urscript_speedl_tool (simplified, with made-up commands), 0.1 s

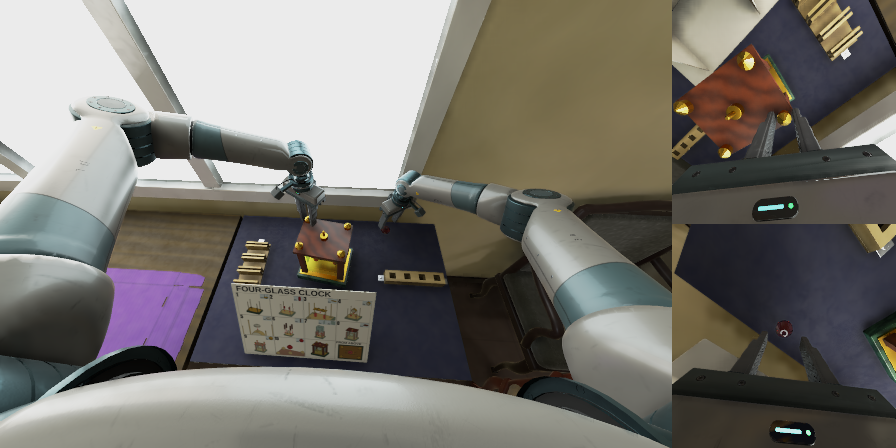R 221 779 566, -7 99 12, -87 0 -49, 60. L -96 630 471, 0 100 0, -81 1 58, 32. Base. Camera 1633, 0 81 58, 100 0 0

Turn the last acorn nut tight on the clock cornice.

right: speedl(in_tool([0.000, 0.000, 0.000, 0.00, 0.00, 0.00]), a=5)
right: rq_move(135)
left: speedl(in_tool([-0.002, -0.003, 0.001, 0.00, 0.01, 1.98]), a=5)
left: rq_move(251)
set_base([0.000, 0.000, 0.00])
